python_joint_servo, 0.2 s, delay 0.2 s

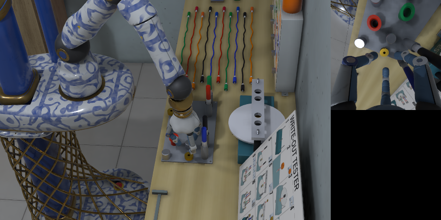R joints 23 34 -7 117 18 29 -38, 429 -182 72, 6 6 -100, 99 -11 5, 44, tips 0 -30 146, 26 15 146, -26 15 146. Torso joints 574. Base. Camera 544 -1331 1302, -11 72 -68, 99 8 -7
arm.servo_j([0.408, 0.591, -0.121, 2.046, 0.311, 0.510, -0.669])
arm.gripper.move(0.044)
arm.move_thumb(0.000, -0.030, 0.146)
arm.move_index(0.026, 0.015, 0.146)
arm.move_middle(-0.026, 0.015, 0.146)
torso.move(0.574)
base.move(0.000, 0.000, 0.000)

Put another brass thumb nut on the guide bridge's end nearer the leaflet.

arm.servo_j([0.444, 0.665, -0.083, 2.050, 0.339, 0.428, -0.703])
arm.move_thumb(0.000, -0.030, 0.147)
